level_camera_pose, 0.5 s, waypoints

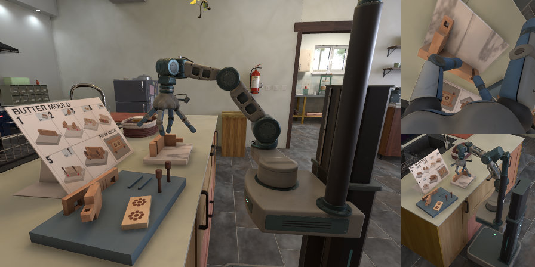R -151 198 855, -6 100 -3, -24 -5 -97, 42, tips 0 -31 158, 124 0 138, 0 31 157, -124 0 138. Base. Camera 323, 0 24 97, 100 0 0
R462550464494600497476495403042t500500500i500500500m500500500r500500500 B500500500

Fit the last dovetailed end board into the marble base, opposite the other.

R452548416466594497437475426042t500499500r501500501
